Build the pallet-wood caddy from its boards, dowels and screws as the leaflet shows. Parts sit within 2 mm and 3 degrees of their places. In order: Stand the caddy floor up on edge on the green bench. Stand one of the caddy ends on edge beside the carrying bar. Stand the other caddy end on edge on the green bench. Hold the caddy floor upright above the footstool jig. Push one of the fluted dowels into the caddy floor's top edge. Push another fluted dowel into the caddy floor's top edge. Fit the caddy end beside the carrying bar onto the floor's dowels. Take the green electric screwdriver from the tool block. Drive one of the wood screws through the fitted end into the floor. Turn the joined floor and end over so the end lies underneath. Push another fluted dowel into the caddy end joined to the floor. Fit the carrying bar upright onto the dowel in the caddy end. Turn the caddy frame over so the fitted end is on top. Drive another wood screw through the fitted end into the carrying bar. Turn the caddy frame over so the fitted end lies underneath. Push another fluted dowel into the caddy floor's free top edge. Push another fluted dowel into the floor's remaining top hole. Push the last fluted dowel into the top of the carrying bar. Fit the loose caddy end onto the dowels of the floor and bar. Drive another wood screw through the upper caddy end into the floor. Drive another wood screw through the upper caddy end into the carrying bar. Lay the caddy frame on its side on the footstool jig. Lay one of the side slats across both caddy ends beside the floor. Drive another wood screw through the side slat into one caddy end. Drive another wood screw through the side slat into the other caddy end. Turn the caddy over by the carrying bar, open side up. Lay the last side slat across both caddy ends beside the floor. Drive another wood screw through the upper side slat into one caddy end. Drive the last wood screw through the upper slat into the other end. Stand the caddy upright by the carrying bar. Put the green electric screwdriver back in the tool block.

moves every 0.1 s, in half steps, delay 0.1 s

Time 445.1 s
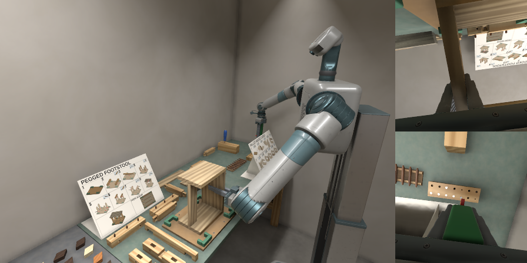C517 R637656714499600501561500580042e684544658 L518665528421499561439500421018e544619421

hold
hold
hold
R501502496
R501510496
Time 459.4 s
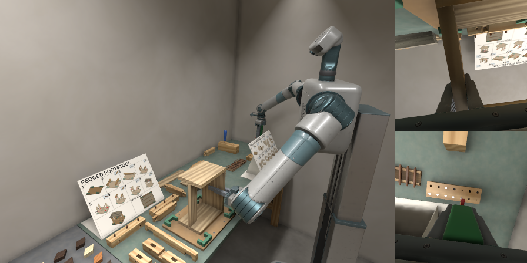C517 R637662714500600500560500580042e680545659 L518665528421499561439500421018e544619421

R503526495
R501520497
R501514497
R499512498
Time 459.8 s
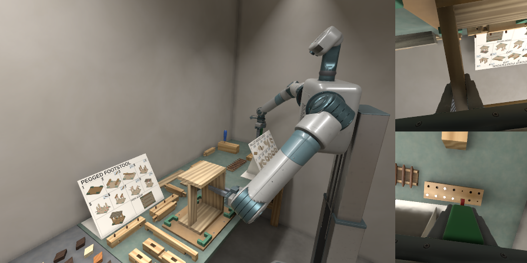C517 R637668714499600500561500580042e677547659 L518665528421499561439500421018e544619421

R499508498
R499504496
R501502496
R502502493
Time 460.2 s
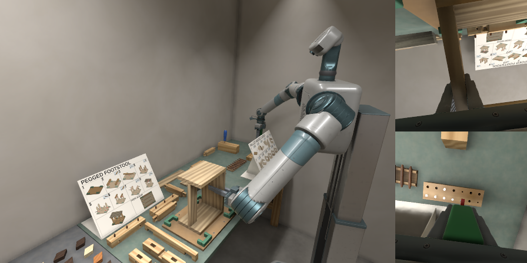C517 R636669714500600500560500580042e675548660 L518665528421499561439500421018e544619421

R505502494
R507502496
R508500500
R504500499
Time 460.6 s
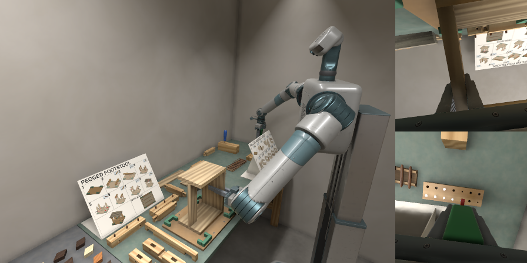C517 R637669714499600501560500580042e675547660 L518665528421499561439500421018e544619421

R500500500
R499500498
R499498496
R501494496
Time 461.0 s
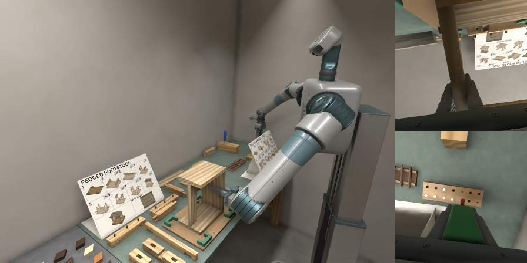C517 R637669714499600500560500580042e675548660 L518665528421499561439500421018e544619421

R503488495
R503482497
R503476495
R501474496
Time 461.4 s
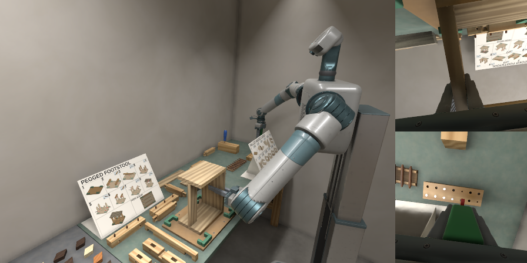C517 R637668714499600500560500580042e676547660 L518665528421499561439500421018e544619421

R501474496
R501474497
R503476497
R501474497
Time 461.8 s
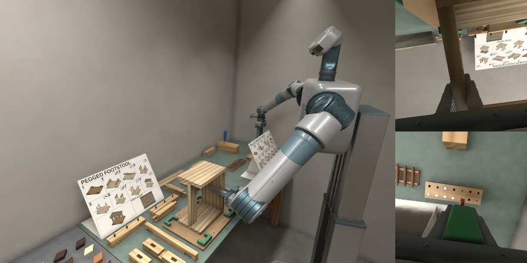C517 R637664714500600500561500580042e679545659 L518665528421499561439500421018e544619421

R501470497
R499462496
R501456497
R501460497
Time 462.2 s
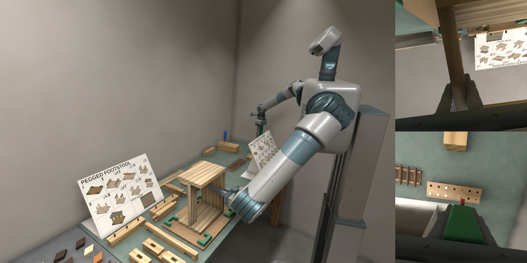C517 R637659714500600500560500580042e682544658 L518665528421499561439500421018e544619421

R501468497
R501480497
hold
hold
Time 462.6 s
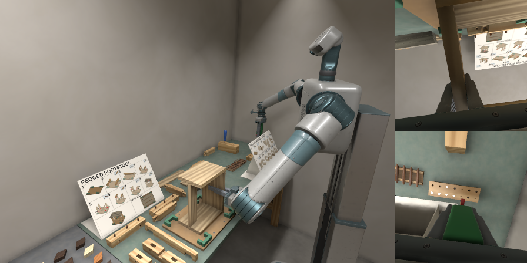C517 R637655714500600500560500580042e683543658 L518665528421499561439500421018e544619421

hold
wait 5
R486494490499500503500
R469492480
R437488465495502506500
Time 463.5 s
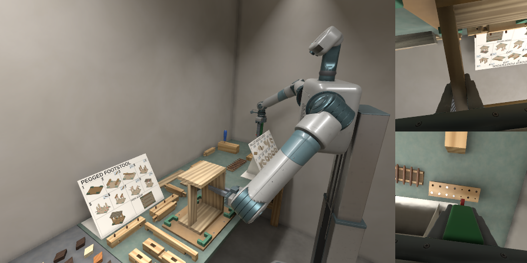C517 R636655714499600500561500580042e683543658 L518665528421499561439500421018e544619421

R414486452494502508500
R396482443491500511500
R388480437491500511500
R387474435489500512500
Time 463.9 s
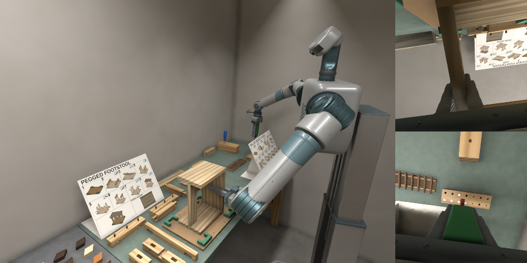C517 R621653706494600496561507579042e679544659 L518665528421499561439500421018e544619421

R389472432491500511500
R392468429491500511500
R393466427491500511500
R395462426491500511500
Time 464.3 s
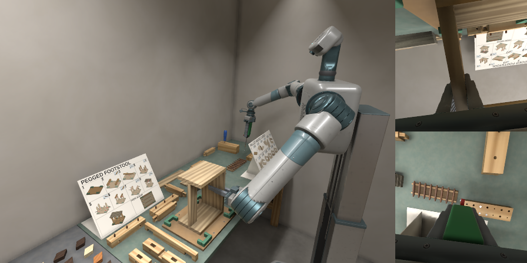C517 R601649694488599491560515578042e674545660 L518665528421499561439500421018e544619421

R397460425490500509500
R401458424490500509500e454500508 Le498498501
R404456421490498507500
R403452419490498509500
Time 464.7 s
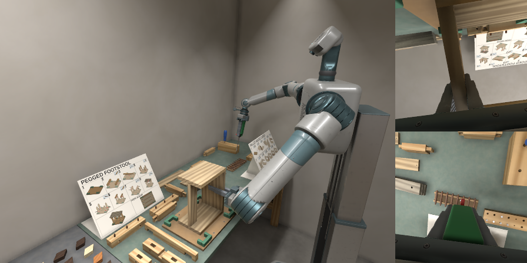C517 R585644683483598486559521578042e669546661 L518665528421499561439500421018e544619421

R402450415490498507500
R408450414492498507500
R410446413492498507500
R411444411492498507500
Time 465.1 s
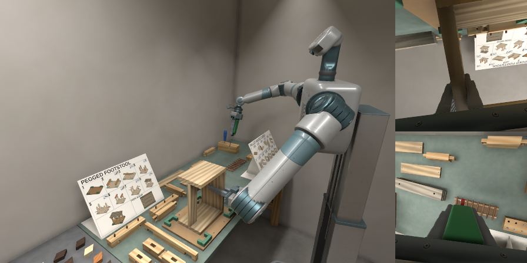C517 R568637670479596480558528577042e661545662 L518665528421500561439500421018e544619421

R413444410492498507500
R415444409492498507500e438492503
R419442408492496507500e435486501
R422440405491496505500e437486499
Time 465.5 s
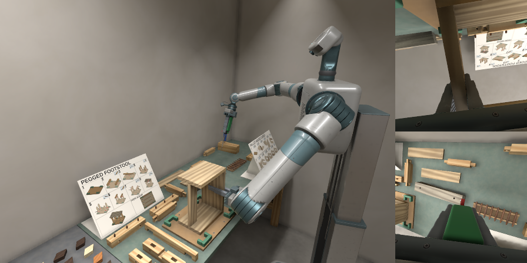C517 R551627653475594475555535576042e649544663 L518665528421499561439500421018e544619421

R425438402491496505500
R427440401493498504500
R429440401493496504500
R433438400492496502500
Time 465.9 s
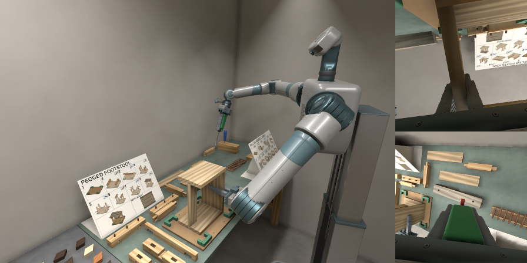C517 R539618638474592470553539575042e641543662 L518665528421499561439500421018e544619421

R439440398494496502500
R442440395494496502500e426480485
R446440393496496501500e419476482
R447440393496496501500e423474480
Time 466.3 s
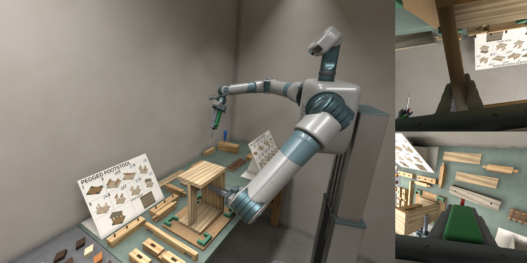C517 R526607619473590466551543575042e626539660 L518665528421499561439500421018e544619421

R453442391497496499500e417478476
R456442388497496499500e416476472
R460444387497496499500e416470468
R465444383499496498500
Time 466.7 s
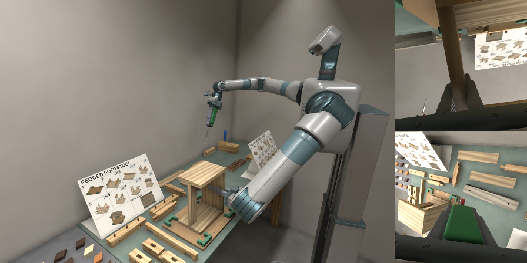C517 R518598600475590464549544575042e612535655 L518665528421499561439500421018e544618421

R469446382501496497500
R475448380503496495500
R481452378504498492500
R489456378506498492500e410456440
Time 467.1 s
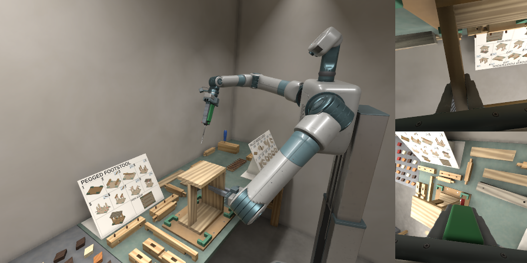C517 R512589580478591464549542577042e597529648 L518665528421499561439500421018e544619421

R495460378510498491500e409450432
R501466378512500490500e411448425
R508470378513500489500e411452417
R517476379517502486500e415450411
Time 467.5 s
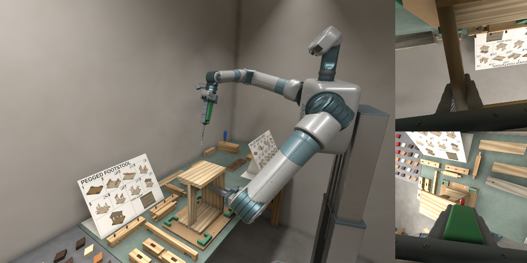C517 R511584561483593469550536579042e586522639 L518665528421499561439500421018e544619421

R524482383520504485500e416448401
R532492387524506484500e419444389
R537498392526508483500
R541506403529508485500
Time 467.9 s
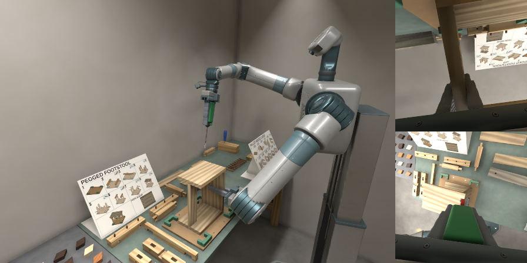C517 R515581539492598482555519581042e568510617 L518665528421499561439500421018e544619421

R540516420527508487500
R533530444522508491500
R523542466515506493500
R514542485
